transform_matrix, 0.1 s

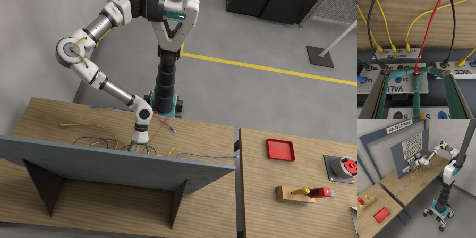R 694 -75 952, 68 -1 -73, 38 86 35, 14, tips 0 -12 200, 10 6 198, -14 8 200. Base. Camera 911 23 1964, -45 7 -89, -10 99 13
matrix: -0.619 0.384 0.685 0.694 0.518 0.855 -0.011 -0.075 -0.590 0.348 -0.729 0.952; gripper: 0.014; thumb: 0.000 -0.012 0.200; index: 0.010 0.006 0.198; middle: -0.014 0.008 0.200
base: 0.000 0.000 0.000

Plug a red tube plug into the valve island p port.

matrix: -0.618 0.382 0.687 0.695 0.518 0.856 -0.011 -0.075 -0.592 0.349 -0.727 0.952; gripper: 0.000; thumb: 0.000 -0.004 0.198; index: 0.002 -0.004 0.194
